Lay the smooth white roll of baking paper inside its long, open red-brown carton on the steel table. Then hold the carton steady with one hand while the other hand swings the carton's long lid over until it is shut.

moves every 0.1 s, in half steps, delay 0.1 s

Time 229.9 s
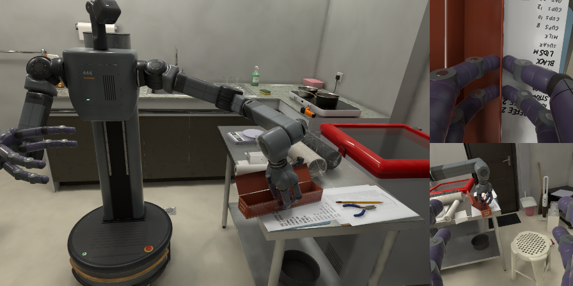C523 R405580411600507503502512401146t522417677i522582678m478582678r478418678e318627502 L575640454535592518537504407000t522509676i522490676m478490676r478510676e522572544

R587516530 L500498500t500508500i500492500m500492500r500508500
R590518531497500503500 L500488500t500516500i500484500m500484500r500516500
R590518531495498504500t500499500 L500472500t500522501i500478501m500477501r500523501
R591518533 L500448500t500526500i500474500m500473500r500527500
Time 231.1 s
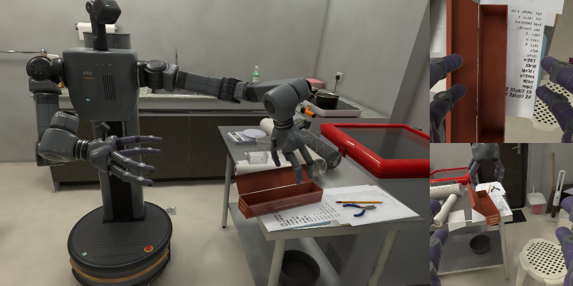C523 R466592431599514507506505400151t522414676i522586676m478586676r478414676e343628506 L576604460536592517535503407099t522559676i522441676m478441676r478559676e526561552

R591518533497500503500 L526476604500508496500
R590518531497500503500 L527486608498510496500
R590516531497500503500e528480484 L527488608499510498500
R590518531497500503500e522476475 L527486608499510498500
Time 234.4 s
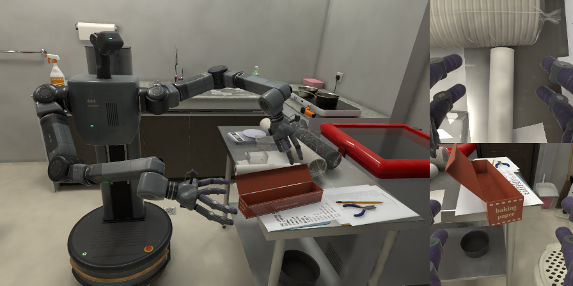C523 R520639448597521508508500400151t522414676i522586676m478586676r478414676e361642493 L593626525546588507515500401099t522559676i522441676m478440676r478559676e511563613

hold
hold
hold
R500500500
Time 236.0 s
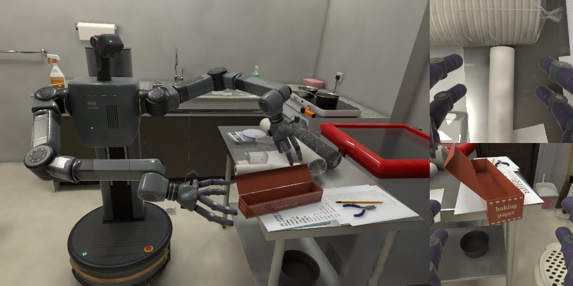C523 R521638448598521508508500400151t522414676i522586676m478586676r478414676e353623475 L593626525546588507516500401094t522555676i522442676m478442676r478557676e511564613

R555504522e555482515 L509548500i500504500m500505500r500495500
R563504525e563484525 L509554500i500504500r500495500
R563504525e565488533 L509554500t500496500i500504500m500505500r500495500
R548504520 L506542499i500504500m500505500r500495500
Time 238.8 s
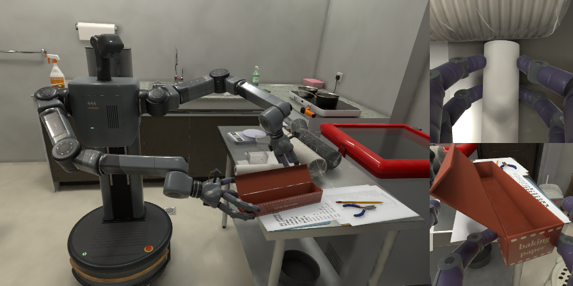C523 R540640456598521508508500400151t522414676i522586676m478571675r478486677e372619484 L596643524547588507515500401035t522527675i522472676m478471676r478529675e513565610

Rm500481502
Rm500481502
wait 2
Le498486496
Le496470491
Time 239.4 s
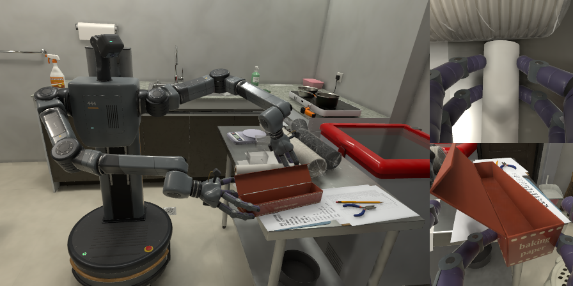C523 R540640455598521508508500400151t522414676i522586676m478570675r478486677e372619484 L596643524547588507515500401035t522527675i522472676m478471676r478529675e513564610

Le495468489
Le495472489
Le495472489
Le495470489
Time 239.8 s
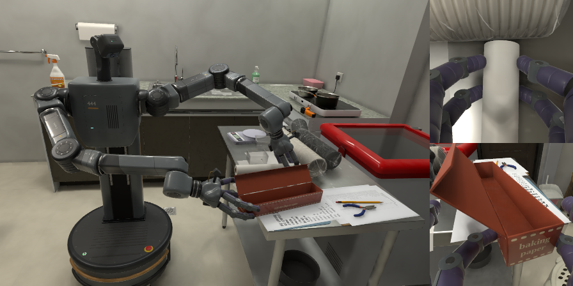C523 R540640455598521508508500400151t522414676i522586676m478570675r478486677e372619484 L596643524547588507516500401035t522527675i522472676m478471676r478528675e513559608

Le494470487
Le494470485
Le494470485
Le493470483
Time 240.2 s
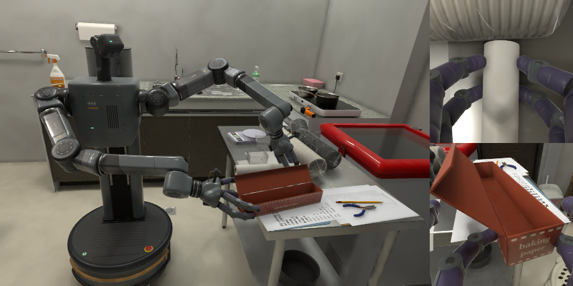C523 R540640455598521508508500400151t522414676i522586676m478570675r478486677e372619484 L596643524547588508516500401035t522527675i522472676m478471676r478528675e511551604

Le493470483
Le492470482
Le492470482
L498494501e492476486
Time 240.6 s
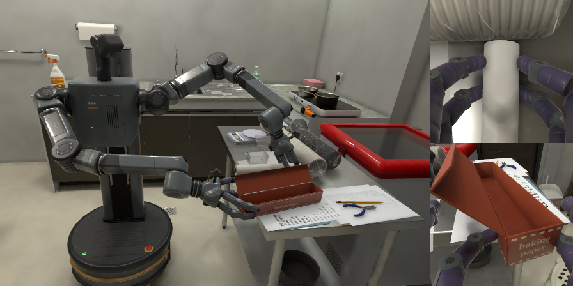C523 R539640455598521508508500400151t522414676i522586676m478570675r478486677e372619484 L596643524547588507516500401035t522527675i522472676m478471676r478528675e509544600

L498484501e494490501
L498468501e494500511
L498444501e489496516
R498498501 L497422499501500502500e486488513
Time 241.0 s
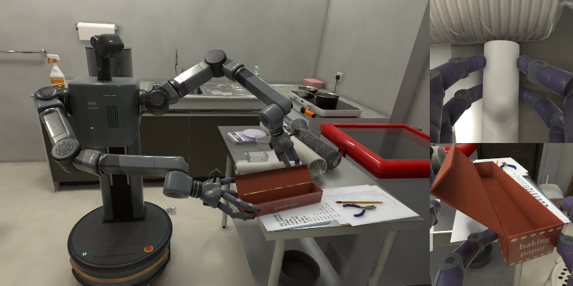C523 R540640455598521508508500400151t522414676i522586676m478570675r478486677e372619484 L596639524547588507515500401035t522527675i522472676m478471676r478529675e508542600

L498406490
L498404479503498501500
L497402469504496500500
L496404460506494499500
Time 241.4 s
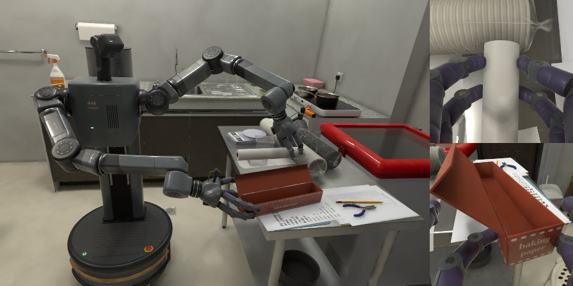C523 R540640456598521508508500400151t522414676i522586676m478570675r478486677e372619484 L596619522548587509516501401035t522527675i522472676m478471676r478528675e505539601

L493404453506492498500
R498496501 L492410447507492497500
L494422431509490496500e524500431
L494440420511490495500e540524422
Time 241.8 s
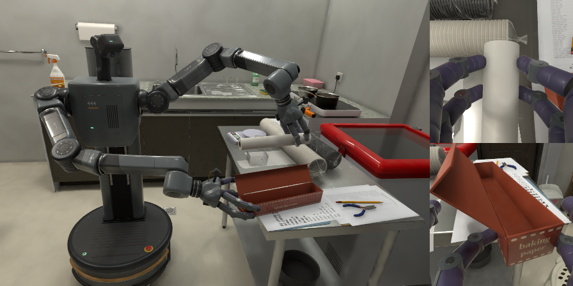C523 R539639456598521507508500400151t522414676i522586676m478570675r478486677e372619484 L595597509550585518523507403035t522527675i522472676m478471676r478529675e508535588

R502500499501500502500 L493468424509490496500e539532424
R500498500 L494488435507490497500e525520426
L494490441507492497500e508502422
L492492440507492495500
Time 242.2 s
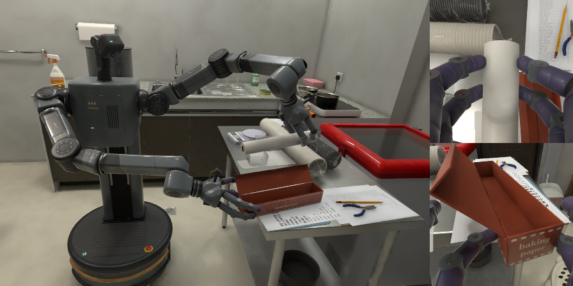C523 R540640455597522508508500400151t522414676i522586676m478570675r478486677e372618484 L594593495551582527530512405035t522527675i522472676m478471676r478529675e513539575

R498496501 L492496436507492495500
L494500437507492497500
R500498500 L496512436507494497500
R500498500498500501500 L498530435505496496500
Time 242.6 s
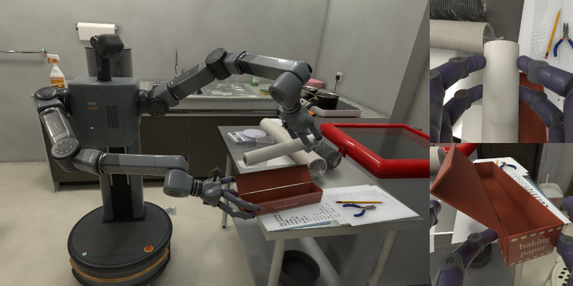C523 R540639455597522507508500400151t522414676i522586676m478570675r478486677e372618484 L593594480552577537538518409035t522527675i522472676m478471676r478529675e510537550

R498496501 L502548438503496497500
L506560454e507538445
L509558470
L509542485
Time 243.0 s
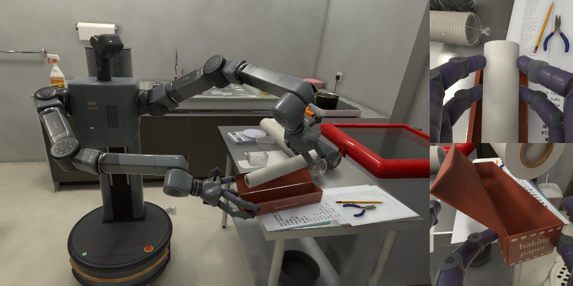C523 R540639455597522507507500400151t522414676i522586676m478570675r478486677e372617483 L594607470553575540540519411035t522527675i522472676m478471676r478529675e510544537

L501520493
L497504497
hold
hold
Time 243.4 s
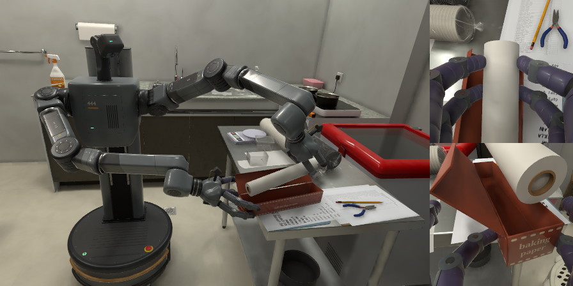C523 R540639455597522507507500400151t522414676i522586676m478570675r478486677e372618483 L595610468553575539540519410035t522527675i522472676m478471676r478529675e510545535

L501496502497500503500
L498496501
L496498500
L496504500500500504500
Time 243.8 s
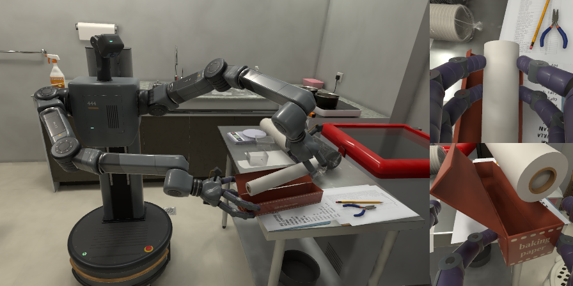C523 R540639456597522507508500400151t522414676i522586676m478570675r478486677e372618483 L595610468553576539540518410035t522527675i522472676m478471676r478529675e510545536

L497516499
L497532499499502503500
L496544500
L496548502
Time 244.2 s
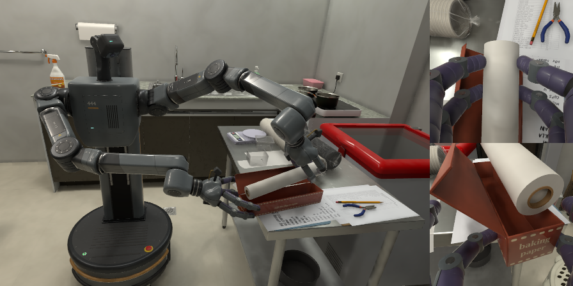C523 R540639455597522507508500400151t522414676i522586676m478570675r478486677e372618483 L594616468552576538539519410035t522527675i522472676m478471676r478529675e511547535

L498548501
L498538501
L497526499
L496514500
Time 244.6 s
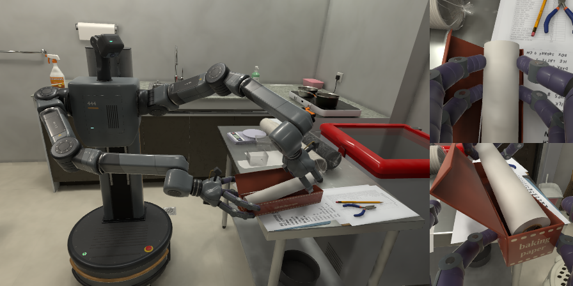C523 R540639455597522507508500400151t522414676i522586676m478570675r478486677e372618483 L594626468553576539539519410035t522527675i522472676m478471676r478529675e512550534

L496506502
hold
hold
hold
hold
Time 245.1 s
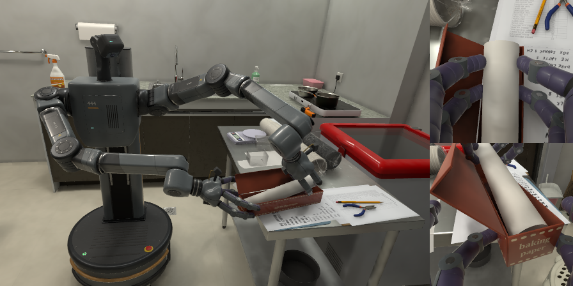C523 R540639455597522507508500400151t522414676i522586676m478570675r478486677e372618483 L594628468552576538539519410035t522527675i522472676m478471676r478529675e512550534

hold
L496496500
L496494500
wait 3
L498498501500500500500t500480493i501530488m501531488r501470488
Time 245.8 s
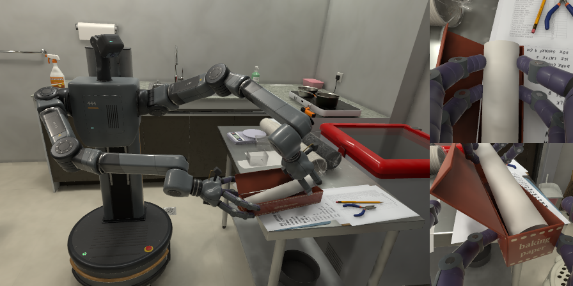C523 R540639455597522507508500400151t522414676i522586676m478570675r478486677e372618483 L594627468552576538539519410035t522527675i522472676m478471676r478529675e512550534

Lt500497499i500506499m500506499r500494499
L498498501t500501500i500499500m500499500r500501500
Lt500502500i500498500m500498500r500502500
Lt500503500i500497500m500497500r500503500
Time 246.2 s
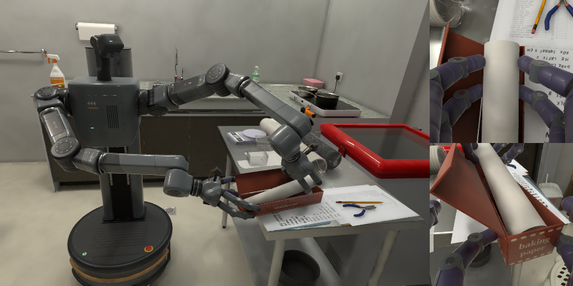C523 R540639455597522507507500400151t522414676i522586676m478570675r478486677e372618483 L594627468553576539539519410040t522529675i522470676m478468676r478531676e512550534

Lt500506500i500494500m500495500r500506500
Lt500506500i500494500m500495499r500506500
Lm500497499r500506500
Lm500499500
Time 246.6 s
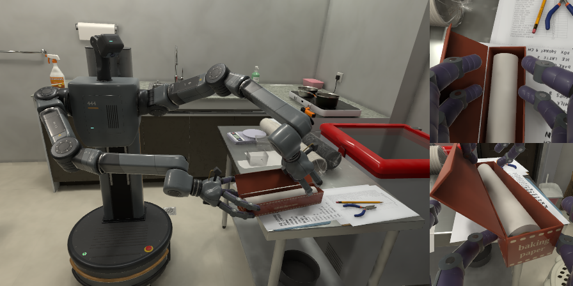C523 R540639456597522507508500400151t522414676i522586676m478570675r478487676e372618483 L594627468553576538539519410052t522535675i522464676m478463676r478534676e512550534

Lt500501500r500505500
hold
Lr500505501
Lr500505501
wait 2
R500498500 L499488498t500507501i500493500m500493500r500513501
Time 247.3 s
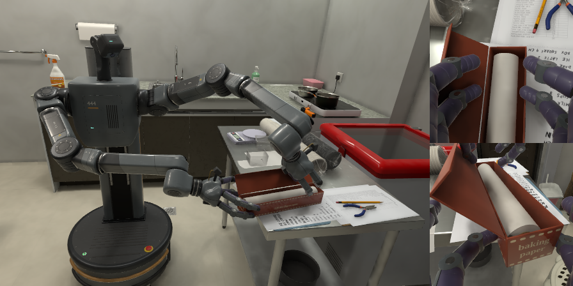C523 R540639456597522507508500400151t522414676i522586676m478570675r478487676e372618483 L594627468552576538539519410054t522536675i522463676m478463676r478536675e512550534

L499472498498500501500t500509501i500491500m500489500r500517501
L494450496492500501500m500491500r500511500
L486434497484502503500m500496500r500501500
L476442500475504507500m500498500r500496500
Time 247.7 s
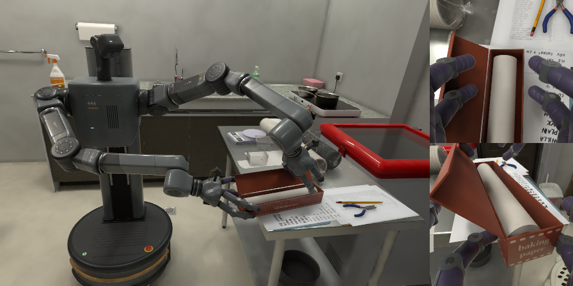C523 R540639455597522508508500400151t522414676i522586676m478570675r478487676e372618483 L594622467552577536539517409069t523544676i522456676m478456676r478550676e512548536

L469460503469504509500e523492588
L467474504467504510500e530512594
L468478501466504508500e529526592
L470480500470504506500e524534581
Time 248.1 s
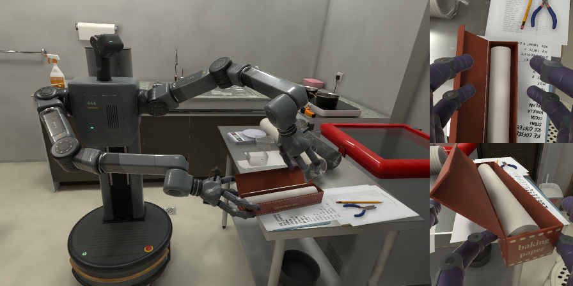C523 R540639456597522507508500400151t522414676i522586676m478570675r478487676e372618484 L587612467548586516535498406071t523545676i522455676m478454676r478546676e516546554

L472482501473504507500
L473484503475502509500
L475484502477502508500e508524553
L476484500476504506500e500508550
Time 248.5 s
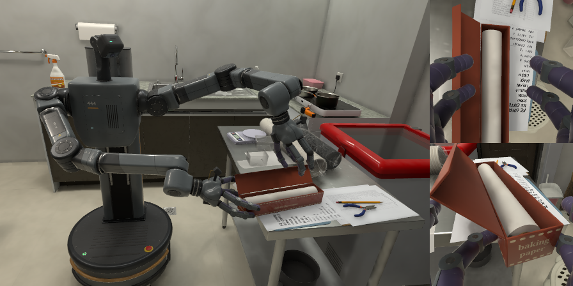C523 R540639456597522507508500400151t522414676i522586676m478570675r478487676e372618483 L580608466543590493533477408071t523545676i522455676m478454676r478546676e521555573

L475484502476504506500e495500553
L474488511478502505500e491496554
L475490517481502506500e485488555
L473494518483504505500e480482554
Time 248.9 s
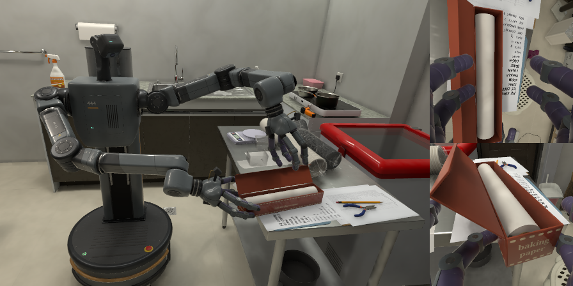C523 R540639456597522507508500400151t522414676i522586676m478570675r478487676e372618483 L575606467540589477532463413071t523545676i522455676m478454676r478546676e519554585

L473506529485502505500e475478557
L472530547491500504500
L480552544
L496564511
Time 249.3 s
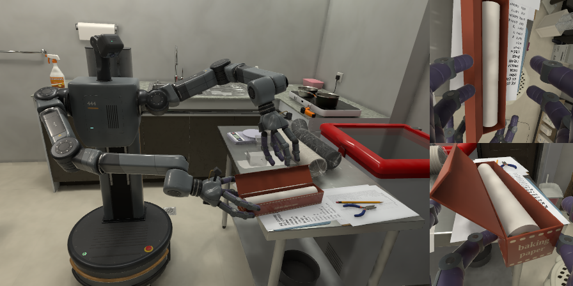C523 R540639456597522507508500400151t522414676i522586676m478570675r478487676e372618483 L570608473538587468532456416071t523545676i522455676m478454676r478546676e515551595

L509552474
L516516452
L519484444e525518448
L520476441e524520444
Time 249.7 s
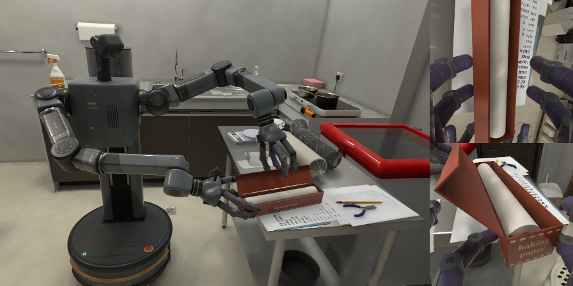C523 R540639455597522507508500400151t522414676i522586676m478570675r478487676e372618483 L571618469537587468532456416071t523545676i522454676m478454676r478546676e517554592

L520486441
L519504444
L519518448e521550454
L514526457e516546462
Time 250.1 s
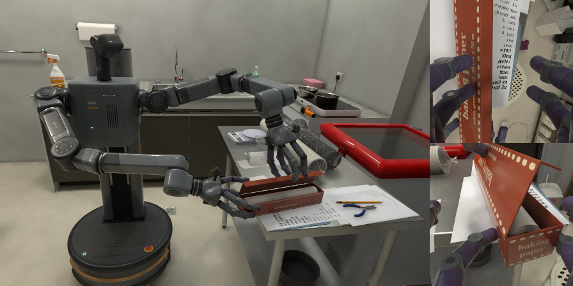C523 R540639456597522507508500400151t522414676i522586676m478570675r478487676e372618483 L575615457536588469532457416071t523545676i522455676m478454676r478546676e523560580

L512530467e508522468
L509528474
L504526483m500501500
L502518490
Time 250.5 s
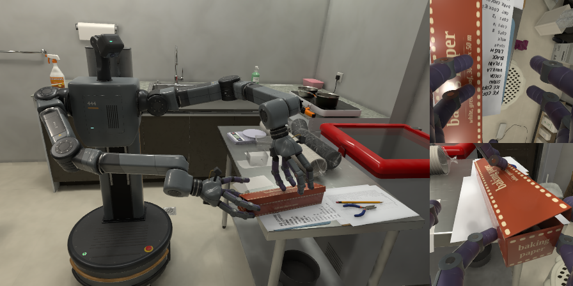C523 R540639456597522507508500400151t522414676i522587676m478570675r478487676e372618483 L578623449536588469532457416071t523545676i522455676m478454676r478546676e525566571

L500508496
L498486501
L495468509
L494458511
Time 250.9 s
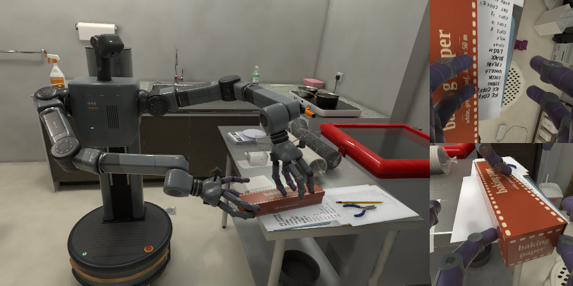C523 R540639455597522507508500400151t522414676i522587676m478570675r478487676e372618483 L579624448537587468532456416071t523545676i522455676m478454676r478546676e525566571

L494464511
L496480506
L499494503
hold
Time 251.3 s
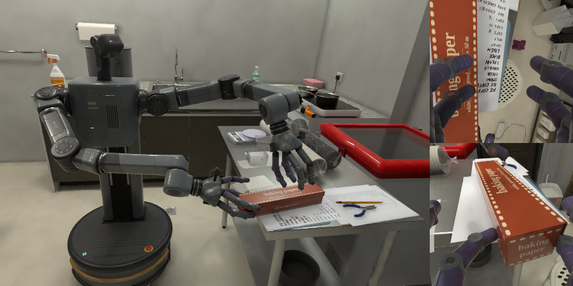C523 R540639456597522507508500400151t522414676i522587676m478570675r478487676e372618483 L578617450537587468532456416071t523545676i522455676m478454676r478546676e524565573

hold
R498502501m500496501r500512495 L495494504t500505500i500495500m500496500r500504500
R498504501m500499500r500504499 L489488509t500513500i500487500m500487500r500513500
R500504500t500499500i500501500m500501500r500499500 L480478515t500519500i500482500m500481500r500518500
